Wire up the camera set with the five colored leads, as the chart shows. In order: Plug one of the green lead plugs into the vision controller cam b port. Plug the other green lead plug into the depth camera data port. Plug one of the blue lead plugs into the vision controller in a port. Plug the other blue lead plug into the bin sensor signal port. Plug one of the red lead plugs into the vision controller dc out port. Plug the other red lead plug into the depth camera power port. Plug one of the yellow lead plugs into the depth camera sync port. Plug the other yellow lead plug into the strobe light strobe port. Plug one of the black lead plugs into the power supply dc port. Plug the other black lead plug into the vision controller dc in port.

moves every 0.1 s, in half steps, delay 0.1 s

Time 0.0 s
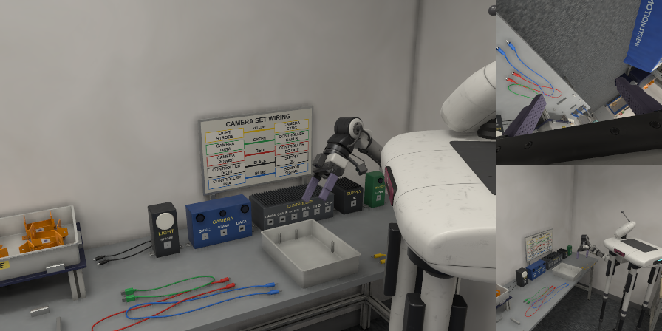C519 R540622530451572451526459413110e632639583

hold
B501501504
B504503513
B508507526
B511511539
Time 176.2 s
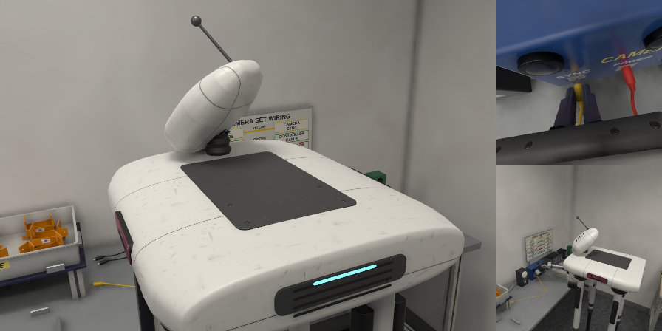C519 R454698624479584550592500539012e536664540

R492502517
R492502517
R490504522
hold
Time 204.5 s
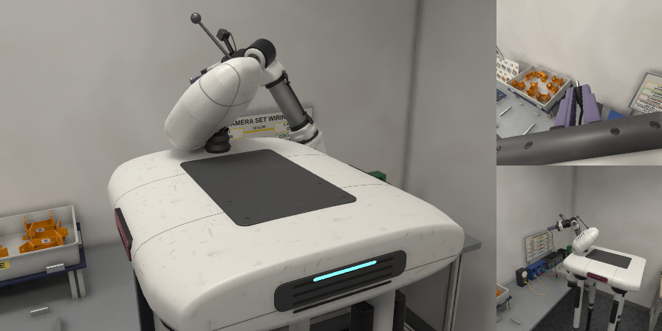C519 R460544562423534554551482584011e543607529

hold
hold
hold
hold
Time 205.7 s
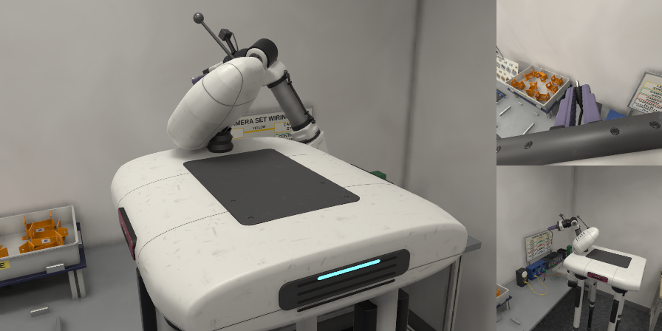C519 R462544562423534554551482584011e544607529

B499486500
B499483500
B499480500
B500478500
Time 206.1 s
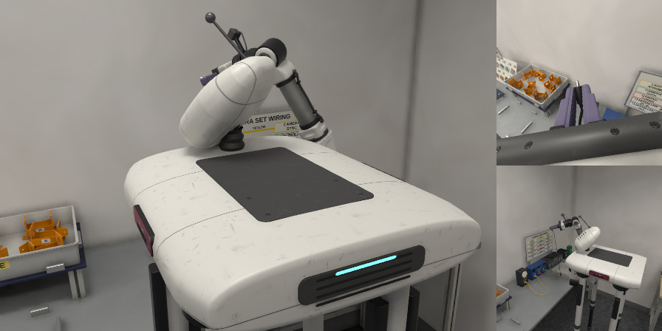C519 R468544564423534554551482584011e550607531

B500476500
B499473500
B499471500
B499469500
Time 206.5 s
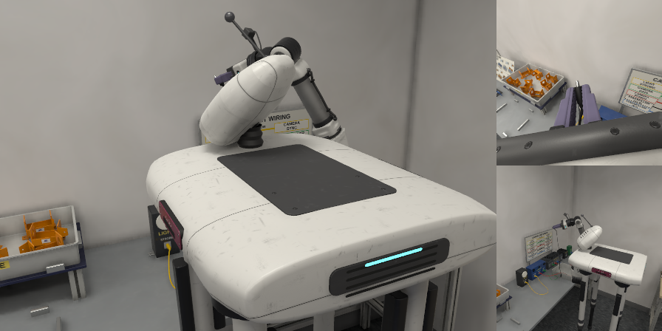C519 R478544569423534554551482584011e559607535

B499467500
B499465500
B499463500
B499462500
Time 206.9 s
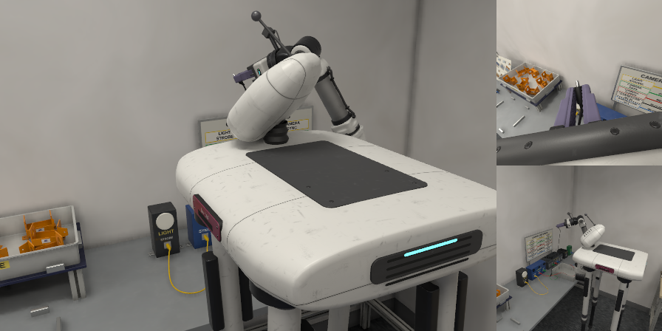C519 R491544574423534554551482584011e572607541

B499460500
B499459500
B499458500
B499457500
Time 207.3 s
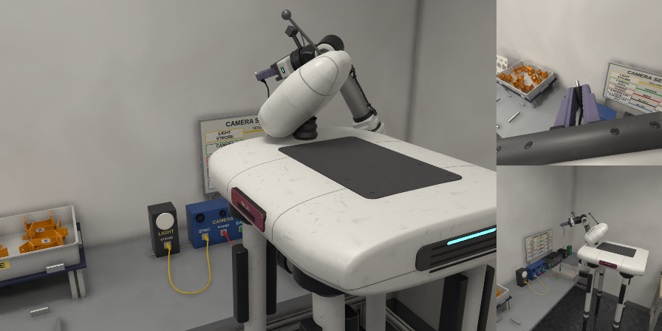C519 R507544581423534554551482584011e588607547

B499456500
B499455500
B499454500
B499454500
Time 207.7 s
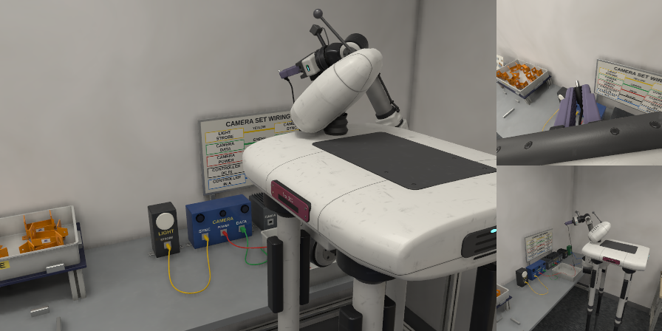C519 R523544587423534554551482584011e606607554

B499454500
B499454500
B498454500
B498454500
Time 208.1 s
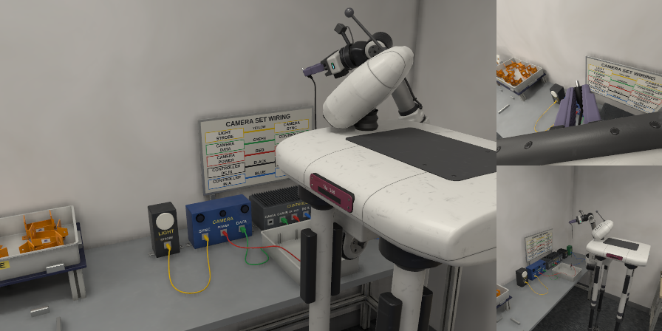C519 R544544596423534554551482584011e624607562

B499455500
B499455500
B499456500
B499457500
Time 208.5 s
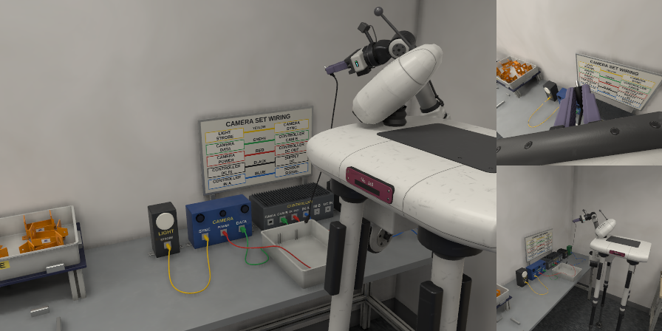C519 R562544603423534554551482584011e643607569

B499458500
B499459500
B499461500
B499462500
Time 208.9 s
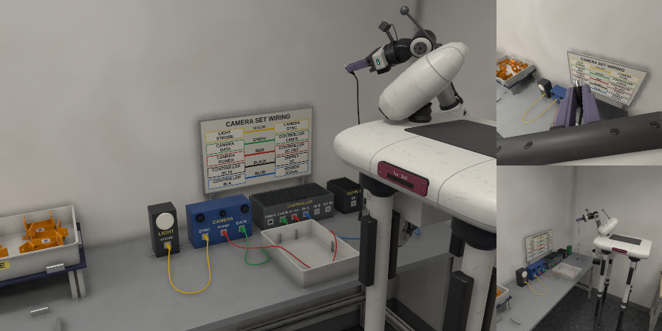C519 R579544610423534554551482584011e660607576

B499464500
B499466500
B499468500
B499469500
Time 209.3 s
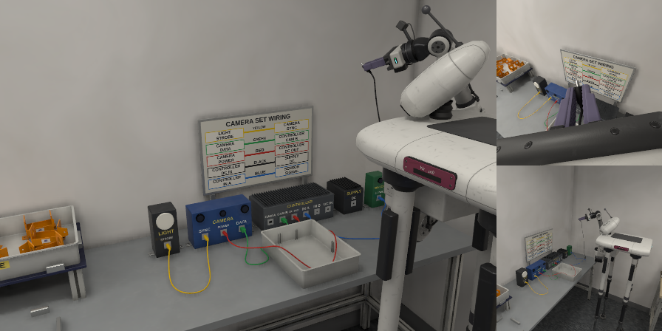C519 R593544616423534554551482584011e674607582

B499471500
B500474500
B500477500
B499479500
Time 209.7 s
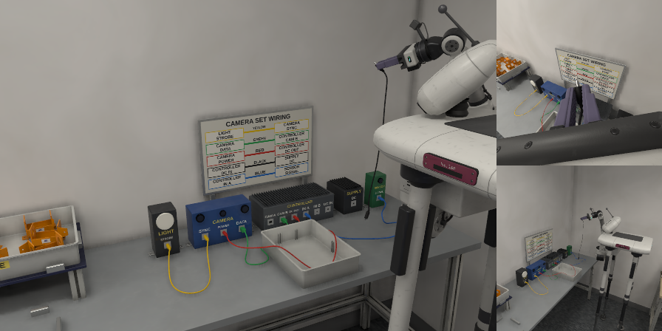C519 R604544620423534554551482584011e686607587

B499481500
B500483500
B500486500
B500489500
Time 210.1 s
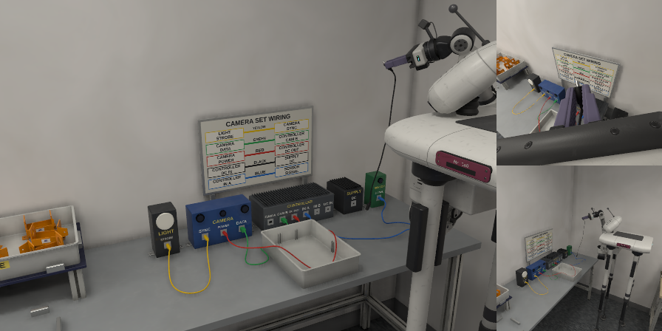C519 R612544623423534554551482584011e694607590

B499492500
B500495500
B500497500
hold
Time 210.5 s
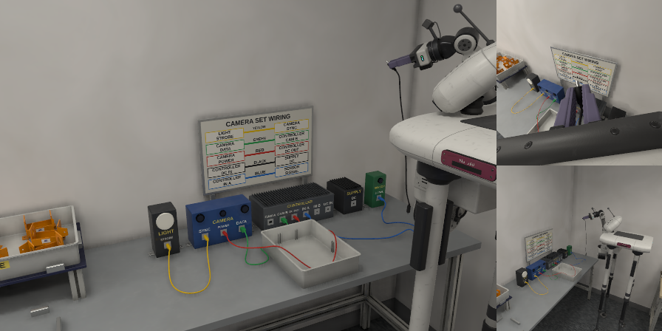C519 R614544624423534554551482584011e697607591

hold
hold
hold
hold
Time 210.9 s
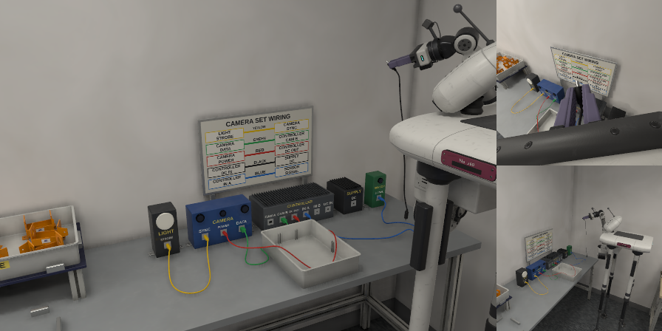C519 R614544624423534554551482584011e697607592

hold
hold
hold
hold
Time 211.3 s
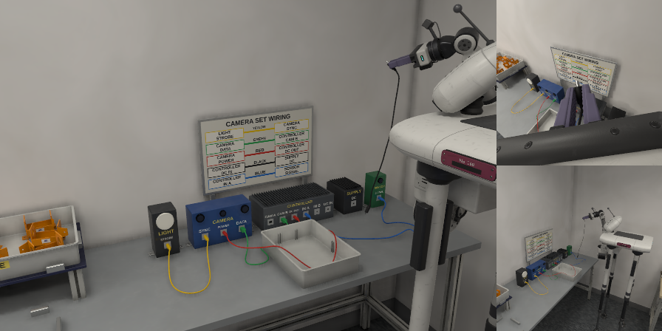C519 R615544624423534554551482584011e697607592

hold
hold
hold
hold
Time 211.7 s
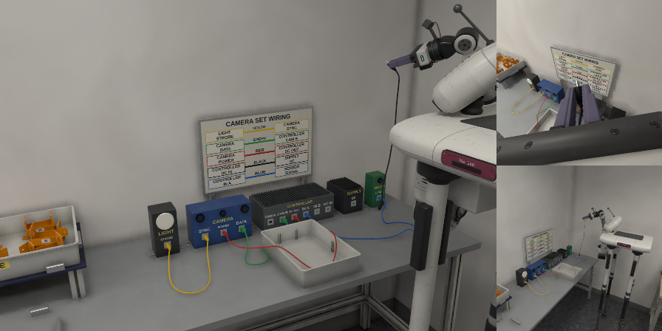C519 R615544624423534554551482584011e697607592

hold
hold
hold
hold
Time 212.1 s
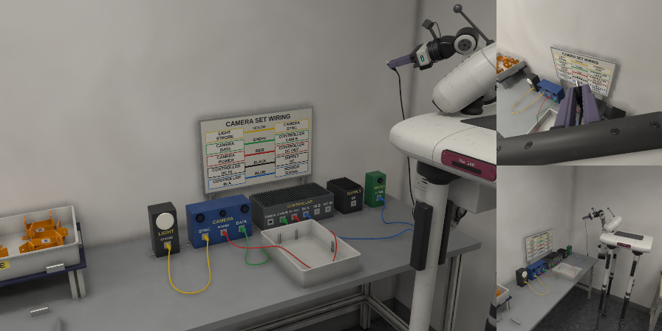C519 R615544624423534554551482584011e697607592

hold
hold
hold
hold
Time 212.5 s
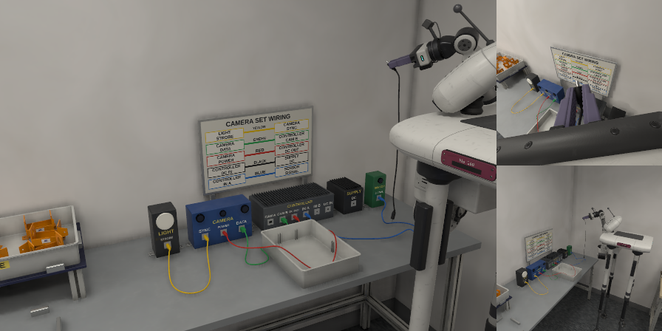C519 R615544624423534554551482584011e697607592

hold
hold
hold
hold
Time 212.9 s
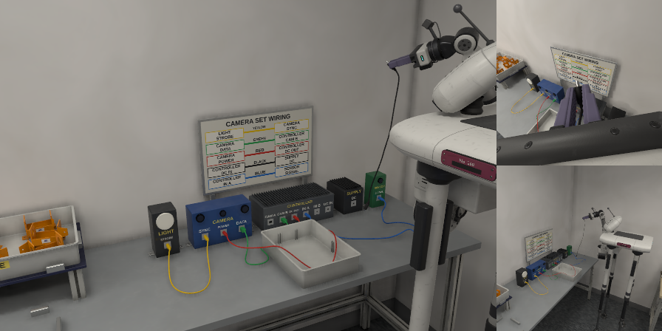C519 R615544624423534554551482584011e697607592

hold
hold
hold
hold
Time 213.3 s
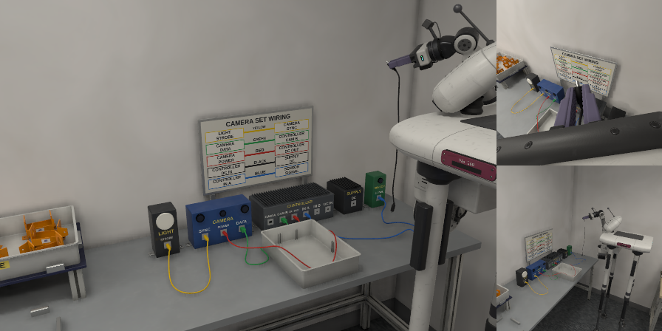C519 R615544624423534554551482584011e697607592

hold
hold
hold
hold
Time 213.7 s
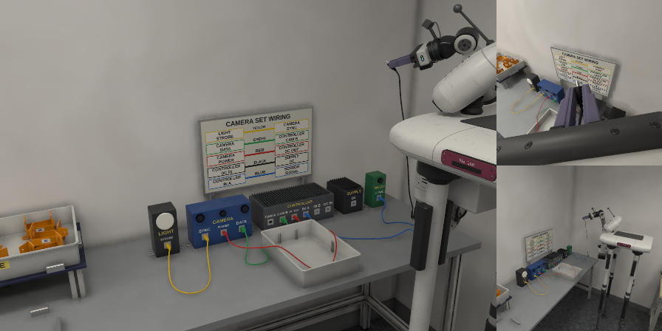C519 R615544624423534554551482584011e697607592

hold
hold
hold
hold
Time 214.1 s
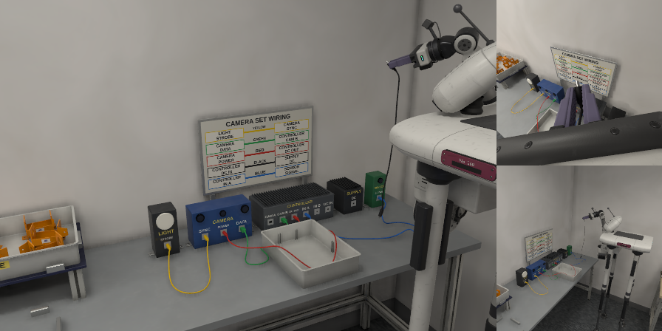C519 R615544624423534554551482584011e697607592

hold
R499524503497502499500
R500552504497506499500
R501580506495510498500
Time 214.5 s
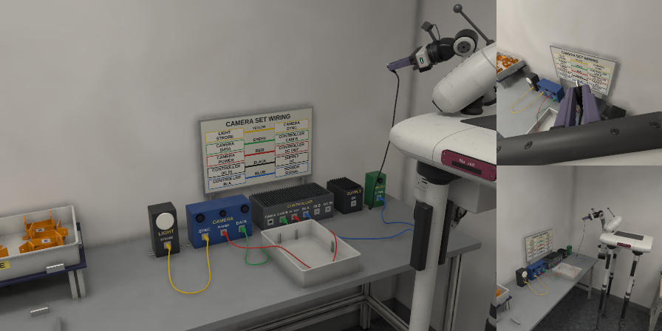C519 R614547625424535555552483584011e698608592

R499598507492510497500e530558484
R497608508491512495500
R502610510491512495500
R516606517489516496500
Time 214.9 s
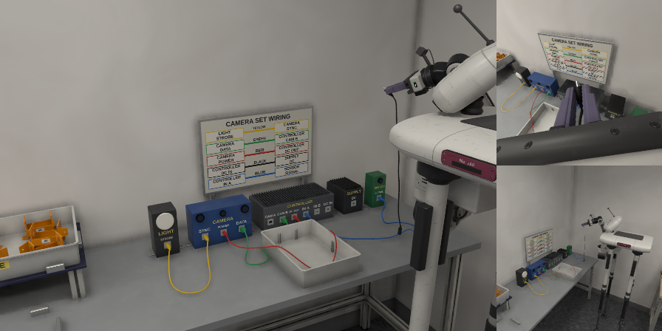C519 R614569626430539560559486579011e704620589

R534600522488520497500e528560465
R559586529486526498500
R580574537484530498500
R586568541484532498500
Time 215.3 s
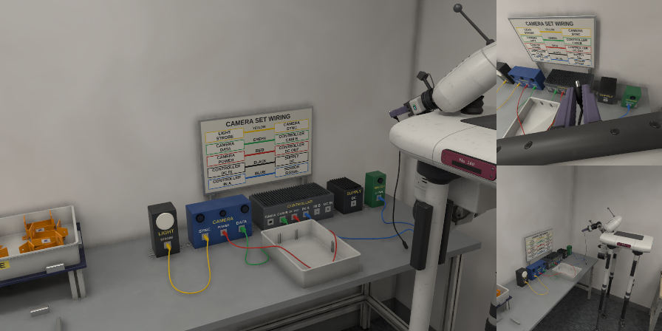C519 R624589632441546567572491569011e710634583

R584570541483530497500e520540456
R573576542481528497500e514536463
R561584543481524497500e509542472
R539594544483520497500e502542484
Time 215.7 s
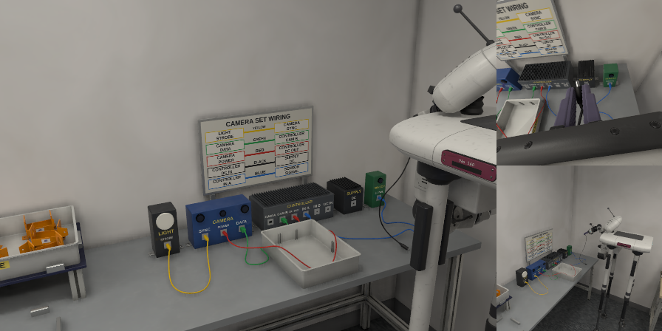C519 R640605642456555571585498553011e713644574

R521600543484516494500e500540489
R504604540483510492500e497538497
R495604537485506491500
R489602540485506491500
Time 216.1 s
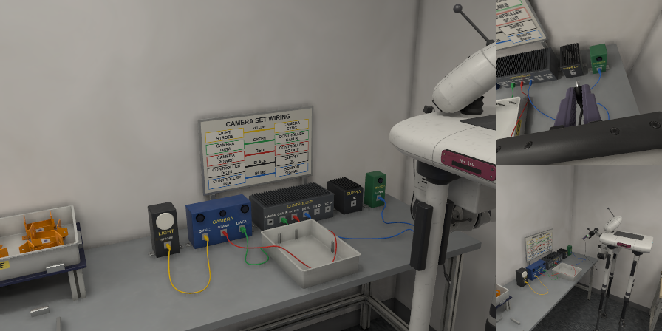C519 R644627651466565568589500545011e713653572

R484600542483506492500e488530518
R479598546484504494500e483522525
R474594549486504493500e481522530
R467588554488504492500e477516541
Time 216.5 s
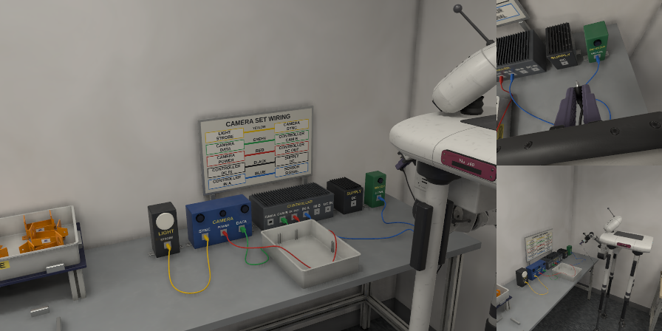C519 R640648661472574561591501541011e710660576

R458580558489502494500e472510550
R451572563489500496500e463504560
R446566566489500496500e460502564
R444566566489500496500e456504563
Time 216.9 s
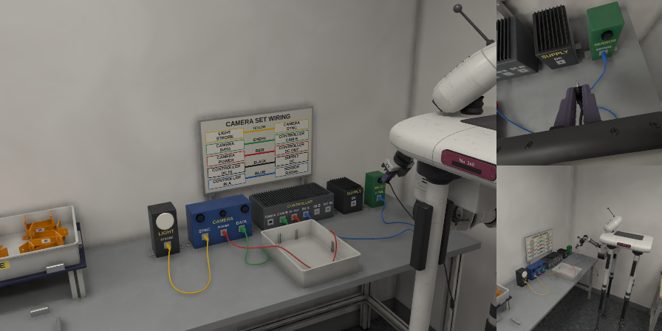C519 R631665673476581554592500540011e704663587

R446566566489500496500e451500563
R452570559489500494500
R458572549489500494500
R468562536491500495500
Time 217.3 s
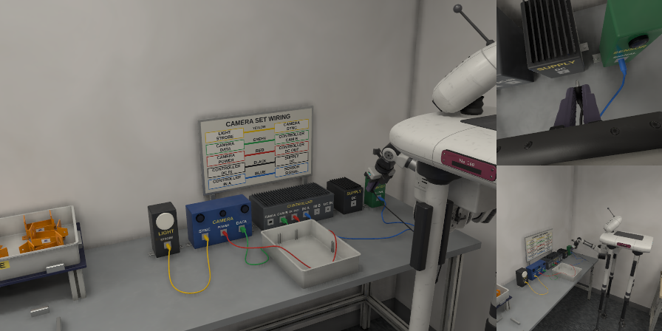C519 R620681687480586546592500540011e694663600

R480544524494500496500
R491522510
R497506503498500501500
hold
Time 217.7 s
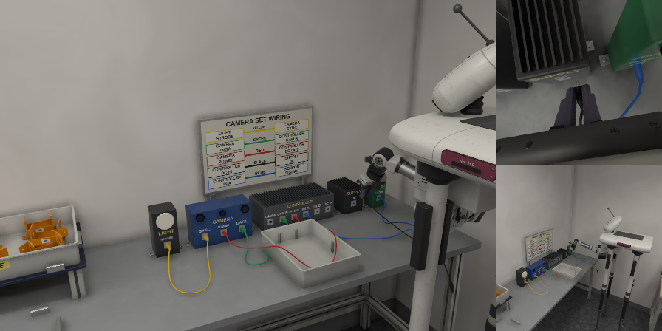C519 R616689691482588543591500540011e688665605

hold
hold
hold
hold
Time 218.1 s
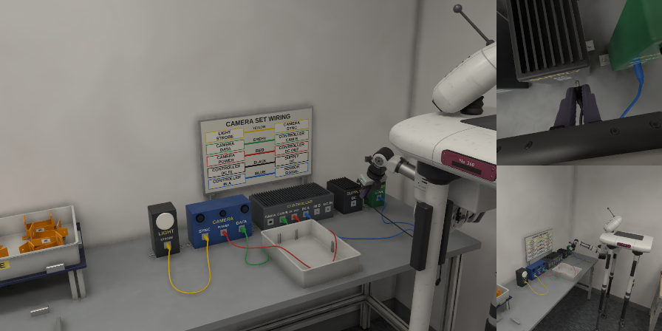C519 R616689691481589542592500540011e687665605

hold
hold
hold
hold
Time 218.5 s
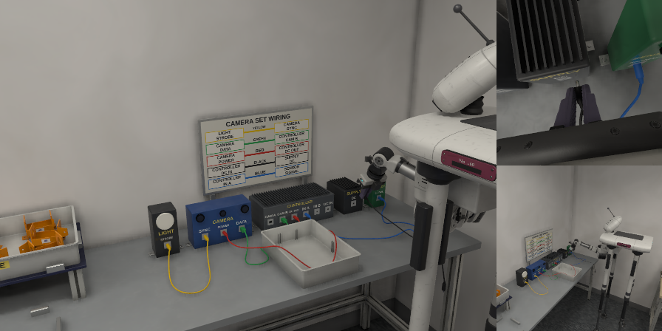C519 R616689691481589542592500540011e688665605

hold
hold
hold
hold
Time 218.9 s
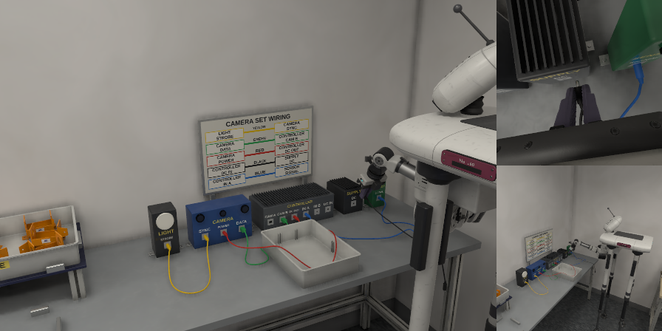C519 R616689691481589542592500540011e688665605

hold
hold
hold
hold
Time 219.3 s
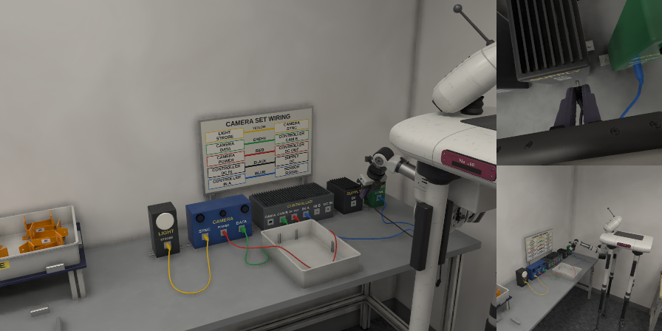C519 R616689691481589542592500540011e688665605

hold
hold
hold
hold
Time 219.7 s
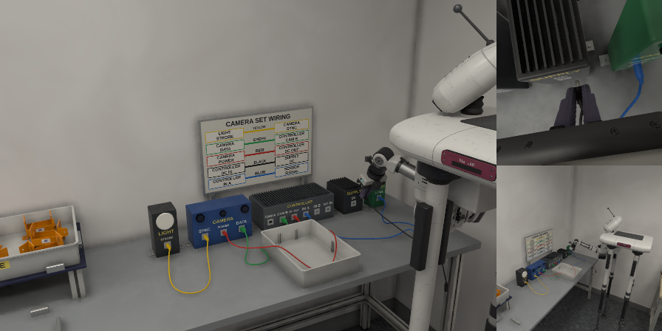C519 R616689691481589542592500540011e688665605

hold
hold
hold
hold
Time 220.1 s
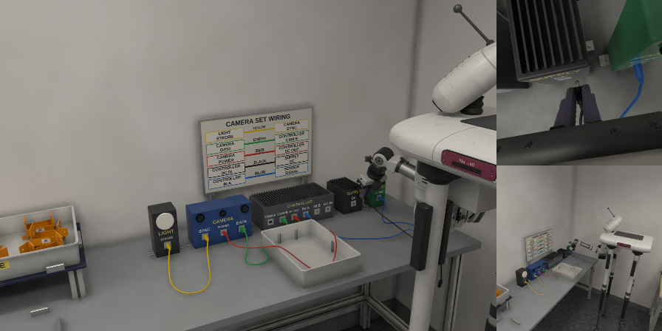C519 R616689691481589542592500540011e688665605

R489514496
R479530492e496510500
R474538490
R474536492
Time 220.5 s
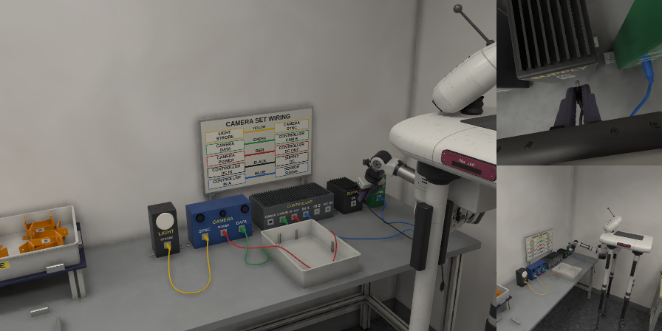C519 R613693690481589542592500540011e687666605

R479528498
R485516505
hold
hold
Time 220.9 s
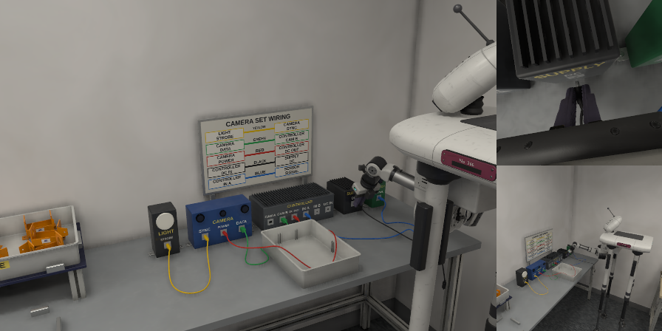C519 R609698690481589542591500540011e685669606

hold
hold
hold
hold
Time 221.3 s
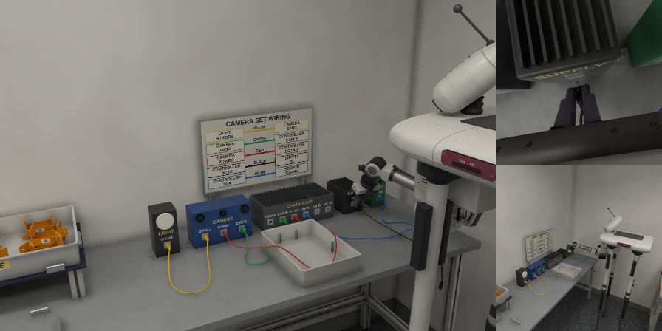C519 R609698690481589542592500540011e685669606

hold
hold
hold
hold
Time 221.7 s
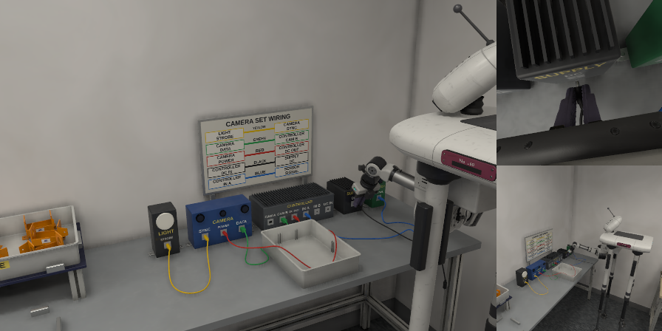C519 R610698690481589542592500540011e685669606

hold
hold
hold
hold
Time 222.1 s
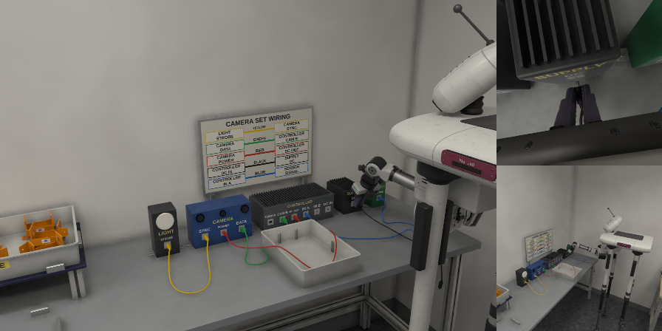C519 R610698690481589542592500540011e685669606

hold
hold
hold
hold
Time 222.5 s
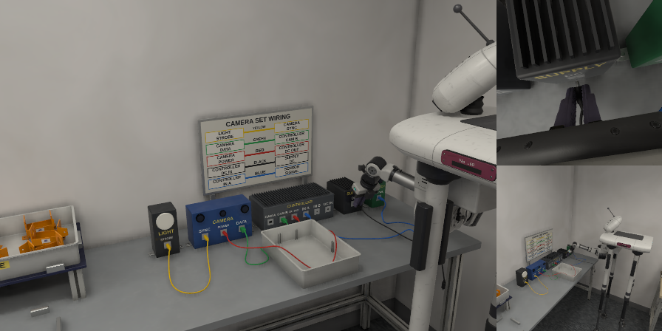C519 R610698690481589542592500540011e685669606

hold
hold
hold
hold
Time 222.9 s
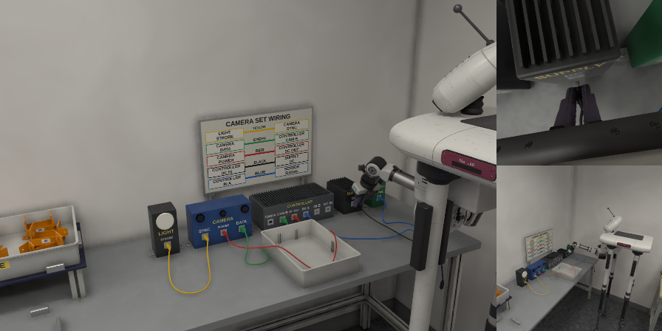C519 R610698690481589542592500540011e685669606

hold
hold
R498500505
R496500511
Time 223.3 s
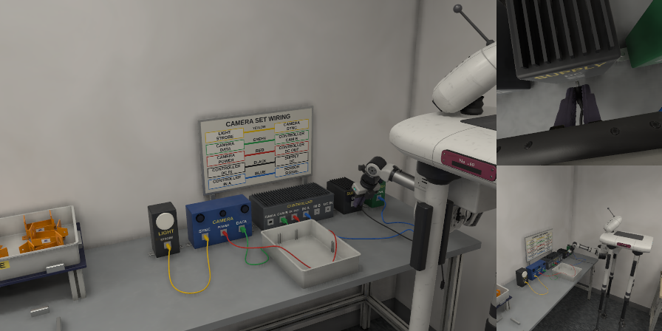C519 R610698690481589542592500540011e685669606

R495502513
R494500511
R493500514
R494500516
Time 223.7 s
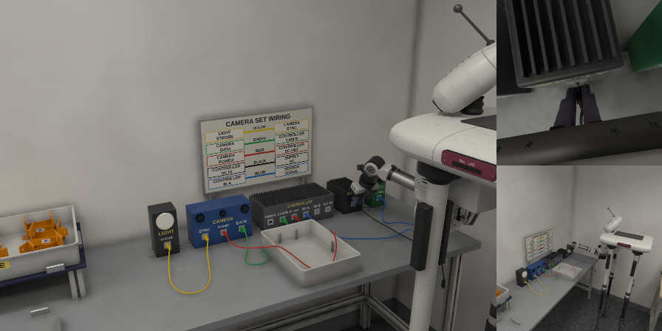C519 R609698692481589542592500540011e683669607

R492502517
R491502519
R494502516
hold
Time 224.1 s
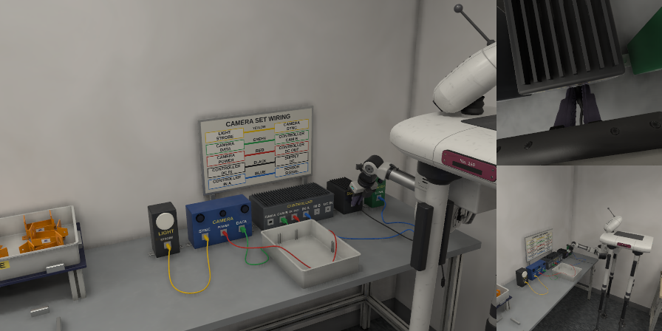C519 R608698693482590541592500540011e682668608

R496502511504498500500
R496500506
R499500503
R500500500
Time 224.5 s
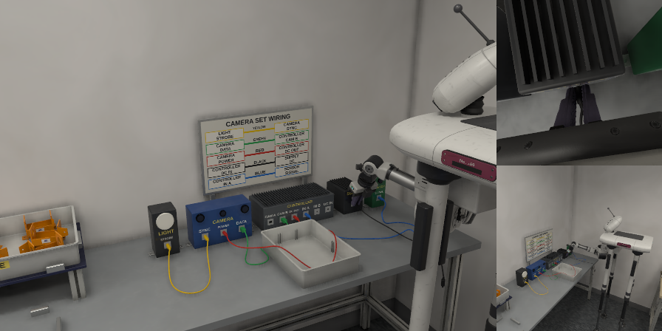C519 R608698693482589541592500540011e682668608

hold
R499498498
hold
hold
R497500503
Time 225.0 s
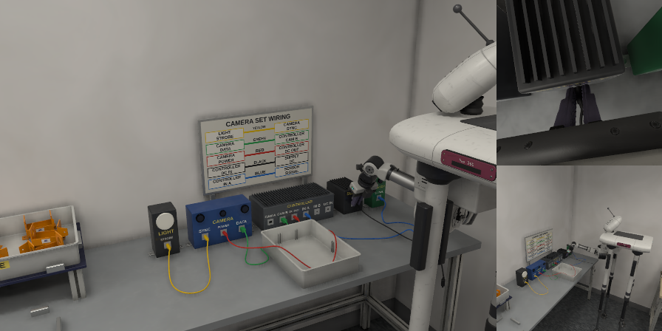C519 R608698693482589542591500540011e682669608

R496500506
R496500511
R493502514e496492506
hold
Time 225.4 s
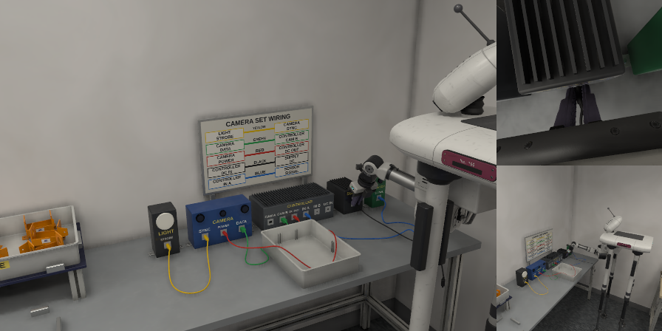C519 R608698693482589541592500540011e682669608

hold
R496502511
R498500505
R499500503
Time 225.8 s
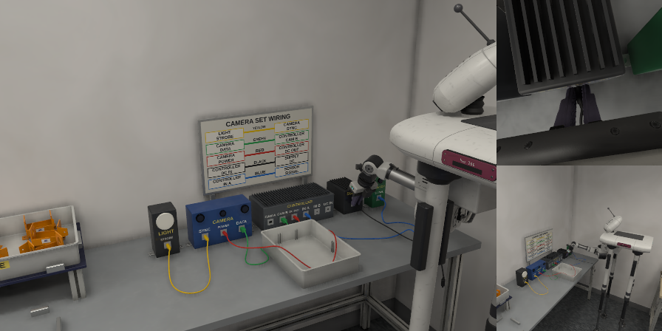C519 R608698693482589541592500540011e682668609

R499500498
hold
R499498498
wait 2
R499498498498500501515
hold
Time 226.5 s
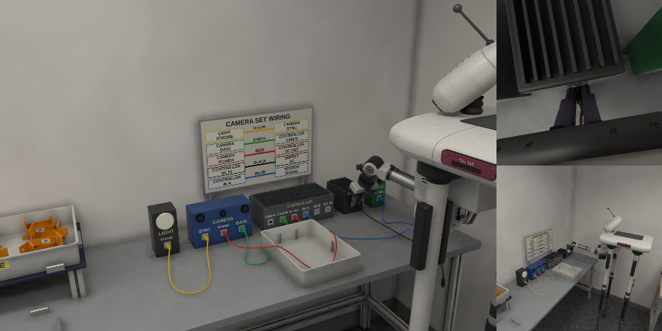C519 R608698693482589542591500540011e683668608

hold
hold
R502500499
hold
